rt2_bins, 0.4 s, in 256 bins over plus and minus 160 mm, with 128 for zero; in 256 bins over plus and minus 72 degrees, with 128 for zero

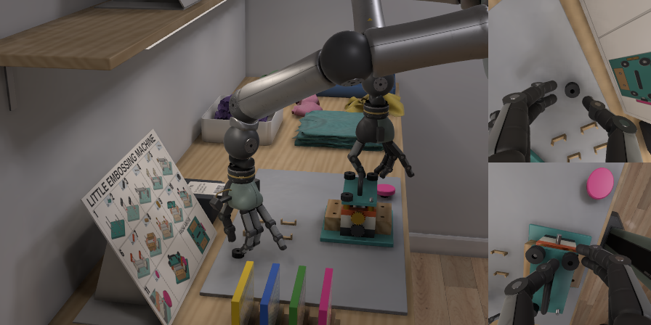R 359 -65 133, 0 -1 -100, -95 -30 1, 34, tips 0 -25 144, 23 19 145, 0 27 147, -23 90 139. L 635 197 51, 1 1 -100, 85 -53 0, 40, tips 0 29 145, 23 -28 147, 0 -28 147, -23 -103 129. Base. Camera 337 1568 765, 19 -92 -35, -98 -21 -1

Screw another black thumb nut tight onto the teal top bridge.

0 127 128 128 128 129 219 195 128 131 129 128 126 129 128 125 128 128 132 125 128 128 128 128 128 128 175 128 128 128 128 128 128 128 128 128 128 128 128 128 128 128
